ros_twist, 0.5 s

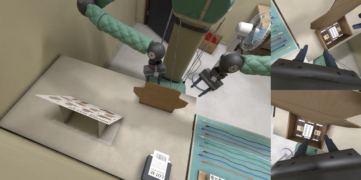R 609 -44 965, 14 16 -98, 62 -79 -4, 56. L 558 193 994, 29 -28 -91, -53 -85 9, 53. Base. Camera 1101 49 1641, -50 -20 -84, -45 89 5

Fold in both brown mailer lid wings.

right_twist: {linear: {x: 0.030, y: -0.107, z: 0.091}, angular: {x: 0.09, y: -0.02, z: 1.01}}
right_gripper: {position: 0.056}
left_twist: {linear: {x: 0.087, y: 0.006, z: 0.023}, angular: {x: -0.17, y: -0.16, z: -0.95}}
left_gripper: {position: 0.053}
cmd_vel: {linear: {x: 0.000, y: 0.000}, angular: {z: 0.000}}
